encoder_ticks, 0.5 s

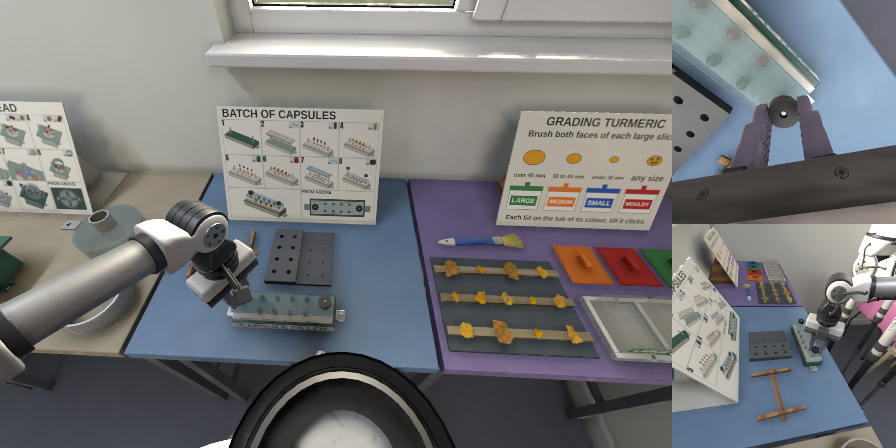R joints -107 106 96 136 84 75 -84, 498 215 75, 0 0 -100, -84 54 0, 25. Torso joints 617. Base. Camera 248 4 605, 65 3 -76, 5 -100 0
831,3249,3143,3596,2999,2897,1087,25,617,0,0,2048

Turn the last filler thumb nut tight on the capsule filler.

829,3213,3129,3594,3012,2935,1865,14,617,0,0,2048
